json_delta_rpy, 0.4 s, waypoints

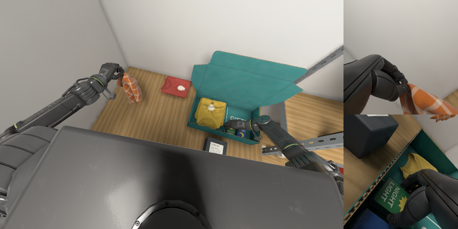R 400 -344 824, 0 0 -100, 13 99 0, 50, tips 12 9 104, 18 71 105, 3 71 105, -10 72 102, -23 68 92. L 474 329 1143, 61 -8 -79, -78 11 -62, 0, tips 13 -37 102, 18 -47 105, 3 -45 104, -11 -42 102, -23 -44 92. Base. Camera 111 11 1575, 40 7 -91, 18 -98 0

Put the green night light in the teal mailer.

{"right": {"position": {"x": -0.5, "y": 1.8, "z": 0.4}, "rotation": {"roll": 0.0, "pitch": 0.1, "yaw": 0.5}, "grip": 0.67, "thumb": {"thumb_x": 1.1, "thumb_y": -2.4, "thumb_z": 0.2}, "index": {"index_x": 0.1, "index_y": 2.4, "index_z": 0.1}, "middle": {"middle_x": 0.0, "middle_y": 2.1, "middle_z": 0.1}, "ring": {"ring_x": -0.1, "ring_y": 2.0, "ring_z": 0.0}, "little": {"little_x": 0.0, "little_y": 2.0, "little_z": 0.0}}, "left": {"position": {"x": 0.6, "y": -4.4, "z": 0.2}, "rotation": {"roll": 0.7, "pitch": 1.4, "yaw": -1.6}, "thumb": {"thumb_x": 1.6, "thumb_y": -13.7, "thumb_z": -6.5}, "index": {"index_x": -0.5, "index_y": 9.5, "index_z": -3.3}, "middle": {"middle_x": 0.7, "middle_y": 2.0, "middle_z": -1.0}, "ring": {"ring_x": 0.0, "ring_y": -0.8, "ring_z": 0.0}, "little": {"little_x": 0.1, "little_y": 0.0, "little_z": 0.0}}, "base": {"forward": -0.1, "left": 0.1, "turn_left": 0.0}}
